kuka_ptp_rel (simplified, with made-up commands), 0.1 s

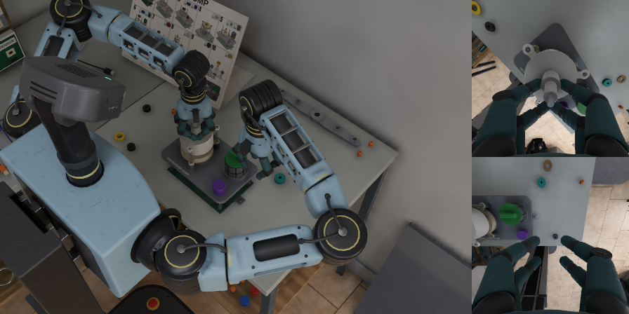R joints 93 44 -76 118 -80 103 -15, 391 -130 260, 0 0 -100, 0 -100 0, 30, tips 18 -23 131, 19 23 131, -19 23 131, -19 -23 131. L joints 111 34 -106 115 -76 80 39, 397 86 195, -1 1 -100, 79 -61 -1, 21, tips 19 19 130, 19 -18 131, -19 -6 127, -19 5 127. Torso joints 749. Base. Camera -145 -567 1230, 43 41 -81, 68 -73 0

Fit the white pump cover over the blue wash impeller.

R: GRIP(30.1)
L: PTP_REL {A1 -0.23, A2 -0.13, A3 -0.19, A4 0.00, A5 -0.28, A6 -0.26, A7 0.12}
L: GRIP(6.7)
